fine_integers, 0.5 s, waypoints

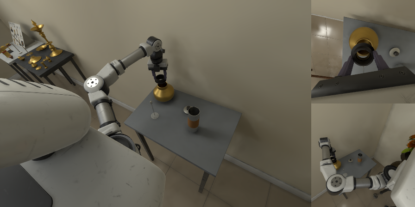R 784 179 192, 0 0 -100, 34 -94 0, 57. Base. Camera 192 -253 807, 49 43 -76, 50 -85 -16
78379,17903,19204,30894,5460,-4,5672,0,0,0

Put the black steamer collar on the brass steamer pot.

78960,17557,16598,30892,5457,-4,4000,3,0,0
